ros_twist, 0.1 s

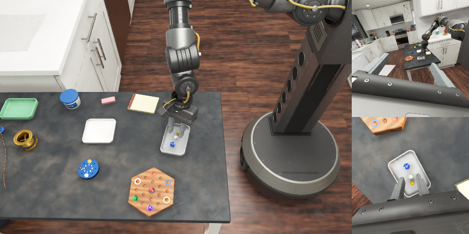R 295 -639 44, 27 -15 -95, -47 -88 1, 30. L 459 35 413, -7 -99 -7, -91 10 -41, 110. Camera 799 -595 875, -56 -5 -83, -3 100 -4

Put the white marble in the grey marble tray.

right_twist: {linear: {x: -0.026, y: 0.001, z: 0.150}, angular: {x: -0.03, y: 0.00, z: -0.02}}
right_gripper: {position: 0.055}
left_twist: {linear: {x: 0.000, y: 0.000, z: 0.000}, angular: {x: 0.00, y: 0.00, z: 0.00}}
left_gripper: {position: 0.110}
